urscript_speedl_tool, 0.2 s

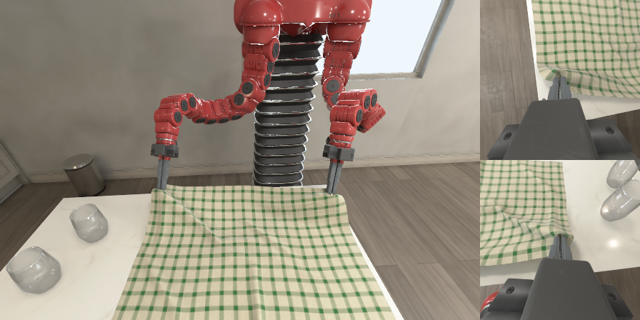R -270 481 557, -8 76 -64, -99 0 12, 2. L 279 480 526, -16 88 -45, -98 -18 -1, 2. Camera 582, -1 57 82, 100 2 0

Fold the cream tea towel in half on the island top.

speedl(in_tool([0.151, 0.041, -0.121, -0.08, 0.55, 0.06]), a=5) # right
rq_move(255) # right
speedl(in_tool([0.143, 0.082, -0.138, -0.98, 0.04, -0.24]), a=5) # left
rq_move(255) # left
